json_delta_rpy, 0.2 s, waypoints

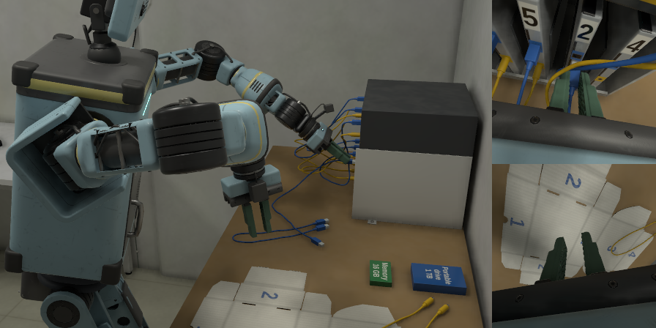R 354 -210 1055, 16 -6 -99, 94 32 13, 22. L 645 302 991, 76 -23 -60, -29 -96 0, 13. Base. Camera 279 -1239 1632, 4 92 -39, 100 -5 -2

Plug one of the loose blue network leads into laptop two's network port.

{"right": {"position": {"x": 0.2, "y": 0.1, "z": -0.1}}, "left": {"position": {"x": 0.9, "y": -0.1, "z": 0.9}, "rotation": {"roll": -0.1, "pitch": -0.5, "yaw": 0.0}, "grip": 0.00}, "base": {"forward": 0.2, "left": 0.0, "turn_left": 0.0}}
